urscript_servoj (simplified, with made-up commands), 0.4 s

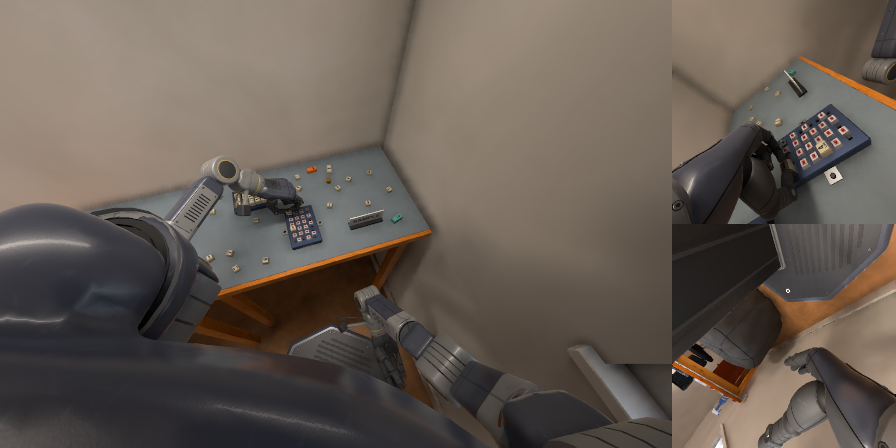R joints -30 20 -37 23 28 -109 8, 108 -149 656, -73 -62 27, -19 -19 -96, 96, tips 15 -12 123, 21 106 124, 4 106 125, -13 107 122, -28 104 102. L joints 88 46 -86 91 79 -69 -57, 435 305 833, 4 -5 -100, -62 78 -6, 5, tips 18 -31 107, 19 -60 108, 7 -44 66, -10 -41 59, -22 -41 53. Torso joints 593. Base. Camera 96 25 1438, 49 18 -86, 34 -94 0
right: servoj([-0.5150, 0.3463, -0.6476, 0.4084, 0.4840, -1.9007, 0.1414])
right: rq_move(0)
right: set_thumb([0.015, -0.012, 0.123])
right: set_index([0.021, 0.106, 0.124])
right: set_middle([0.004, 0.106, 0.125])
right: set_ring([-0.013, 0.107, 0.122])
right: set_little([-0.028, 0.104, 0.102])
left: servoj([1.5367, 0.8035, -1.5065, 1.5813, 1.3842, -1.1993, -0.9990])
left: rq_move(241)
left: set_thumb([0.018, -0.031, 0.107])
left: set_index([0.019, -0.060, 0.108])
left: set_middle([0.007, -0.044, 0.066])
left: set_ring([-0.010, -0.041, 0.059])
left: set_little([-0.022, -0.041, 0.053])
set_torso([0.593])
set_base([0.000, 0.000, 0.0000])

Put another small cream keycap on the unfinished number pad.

right: servoj([-0.5094, 0.3432, -0.6485, 0.4173, 0.4806, -1.9057, 0.1427])
left: servoj([1.5573, 0.7843, -1.5274, 1.5800, 1.3560, -1.1667, -0.9755])
left: rq_move(255)
left: set_thumb([0.018, -0.033, 0.105])
left: set_index([0.019, -0.055, 0.106])
left: set_little([-0.021, -0.040, 0.053])
set_torso([0.592])
set_base([0.000, 0.000, 0.0001])
